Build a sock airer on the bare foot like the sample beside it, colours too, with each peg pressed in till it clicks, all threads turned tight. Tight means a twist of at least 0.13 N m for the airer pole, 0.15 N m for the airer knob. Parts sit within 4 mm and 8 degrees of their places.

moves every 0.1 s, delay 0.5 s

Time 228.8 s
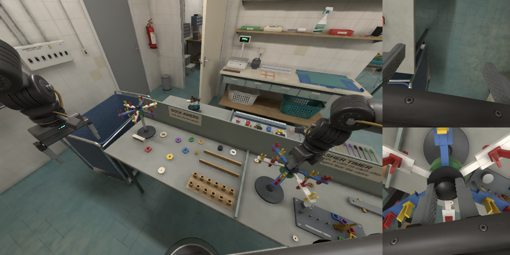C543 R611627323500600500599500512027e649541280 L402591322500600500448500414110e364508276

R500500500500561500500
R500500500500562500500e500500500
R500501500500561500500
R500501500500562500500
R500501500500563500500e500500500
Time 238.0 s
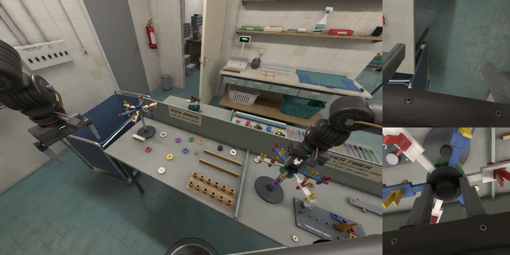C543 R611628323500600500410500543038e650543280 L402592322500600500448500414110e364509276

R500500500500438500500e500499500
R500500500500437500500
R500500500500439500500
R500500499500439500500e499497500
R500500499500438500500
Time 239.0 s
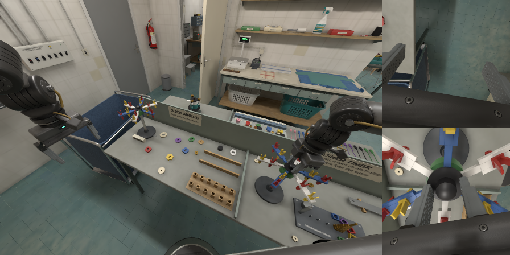C543 R611628323500600500493500400038e649542280 L402592322500600500448500414110e364509276

R500500500500438500500
R500500500500438500500
R500500500500438500500e500497500
R500500500500438500500
R500499500500438500500
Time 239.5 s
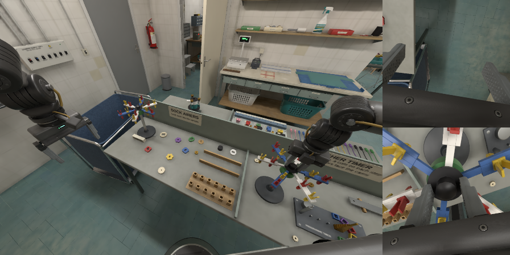C543 R611628323500600500591500459038e649541280 L402591322500600500448500414110e364508276

R500500499500438500500
R500500500500438500500e500498500
R500500500500439500500
R500499500500438500500
R500500500500438500500
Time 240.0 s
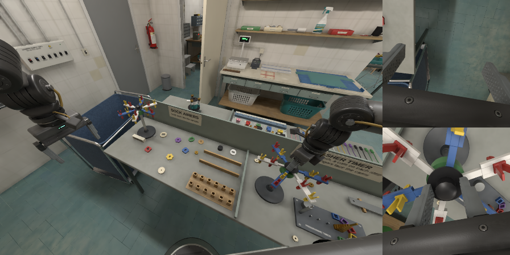C543 R611628323500600500577500563038e649541280 L402591322500600500448500414110e364508276

R500500500500448500462e500498500
R500500500500470500500
hold
hold
hold
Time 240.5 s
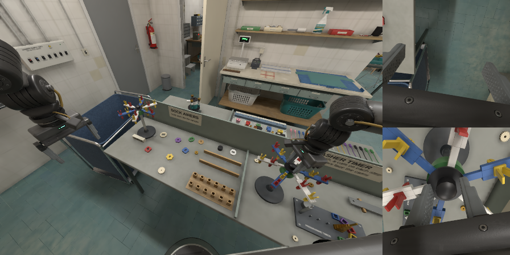C543 R611628323500600500477500597038e649541280 L402591322500600500448500414110e364508276

hold
R500500499500509500500
R500500500500532500500
R500500500500552500500
R500500499500561500500e500500500
R500500500500561500500
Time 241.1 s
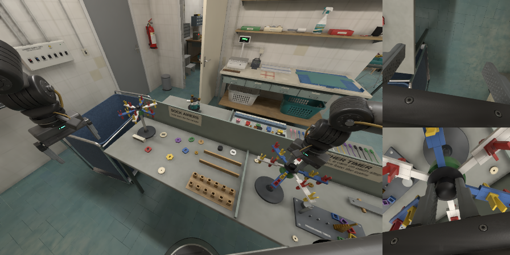C543 R611628323500600500443500582026e649541280 L402592322500600500448500414110e364509276

R500500500500561500500
R500500500500563500500e501500499
R500500500500562500500
R500500500500561500500
R500500500500561500500e501501499
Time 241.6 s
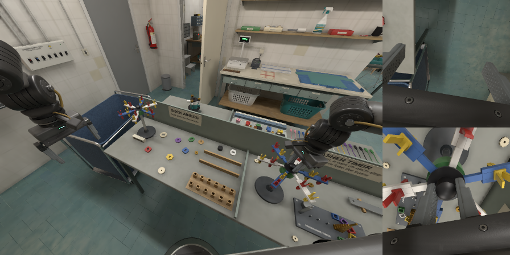C543 R611628323500600500512500599026e649541280 L402592322500600500448500414110e364509276

R500500500500562500500
R500500500500561500500
R500500500500562500500e501500499
R500500500500562500500
R500500500500562500500
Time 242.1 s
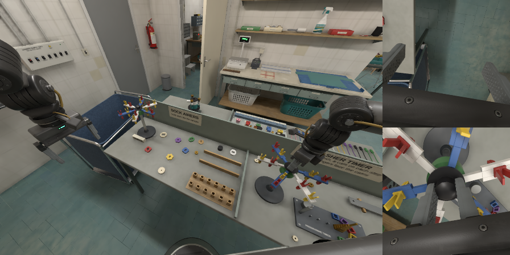C543 R611628323500600500594500533026e649542280 L402592322500600500448500414110e364509276

R500500500500562500500e501501499
R500500500500561500500
R500500500500561500500e500498500
R500500500500562500500
R500500500500563499500
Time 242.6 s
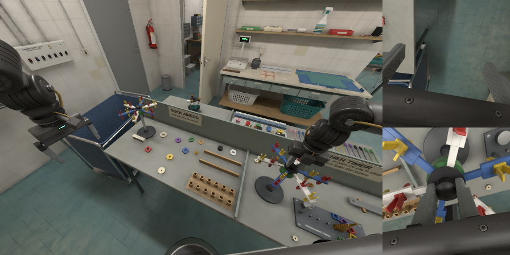C543 R611628323500600500579500439026e649542280 L402592322500600500448500414110e364509276

R501501500500562500500
R501501500500561500500e500501499
R500501499500561500500
R500501499500562500500
R501501500500563500500e499498501
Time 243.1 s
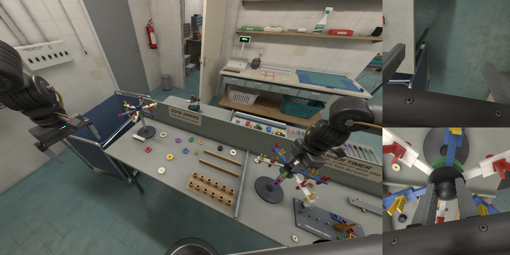C543 R611629323500600500481500402026e650543280 L402592322500600500448500414110e364509276

R500501500500562500500
R500501499500553500500
R500501499500530500500
hold
hold
